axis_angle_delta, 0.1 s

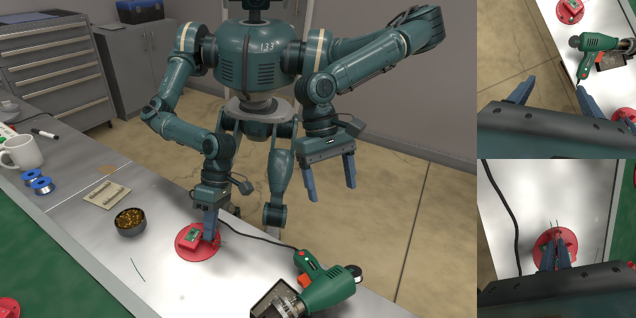R 602 30 781, 47 0 -88, 88 -11 47, 6. L 525 284 917, 30 33 -90, 55 -83 -12, 80. Base. Camera 989 207 1310, -78 -21 -59, -26 97 0

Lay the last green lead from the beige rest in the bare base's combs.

right position: 0.0 0.0 0.0; rotation: -0.14 -0.02 -0.99 0.2; gripper: 1.4
base: 0.0 0.0 0.0
